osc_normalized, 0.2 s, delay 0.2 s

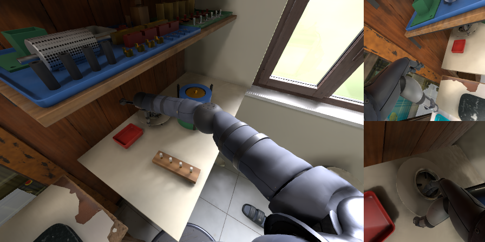R 700 26 47, -8 3 -100, 94 -34 -9, 68, tips 15 5 124, 23 88 125, 6 89 125, -10 40 66, -21 39 60. L 300 400 432, 0 0 -100, -100 0 0, 96, tips 15 12 123, 21 -106 124, 4 -106 125, -13 -107 122, -28 -104 102. Base. Head -13 46. Camera 129 -18 593, 68 -16 -72, -23 -97 0

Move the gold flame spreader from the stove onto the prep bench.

[-0.095, -0.076, 0.148, 0.009, 0.047, 0.177, 0.12, 0.000, 0.056, 0.000, 0.000, -0.056, 0.000, 0.000, -0.056, 0.000, 0.000, 0.000, 0.000, 0.000, 0.000, 0.000, 0.000, 0.000, 0.000, 0.000, 0.000, 0.000, -1.00, 0.000, 0.000, 0.000, 0.000, 0.000, 0.000, 0.000, 0.000, 0.000, 0.000, 0.000, 0.000, 0.000, 0.000, 0.000, 0.000, 0.000, 0.000, 0.000, 0.000]
